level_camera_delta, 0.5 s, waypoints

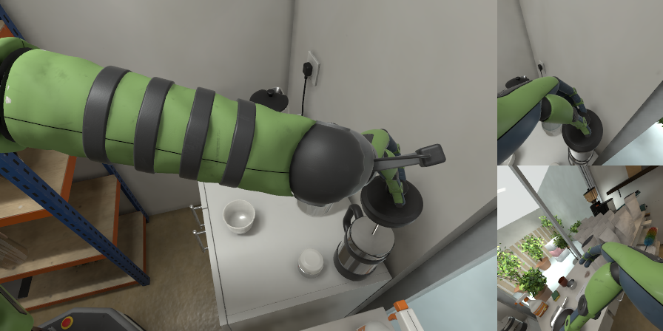R -352 335 -317, 72 45 52, 60 -2 -80, 118, tips 15 -28 141, 23 110 144, 6 110 144. L 220 383 245, 56 82 -10, -20 2 -98, 26, tips 15 -24 148, 24 -65 144, 6 -65 144. Camera 752, -4 79 62, 100 4 0

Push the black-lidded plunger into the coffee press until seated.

R500500500500500500500 L500510500500500500485t504465496i497523491m500512496
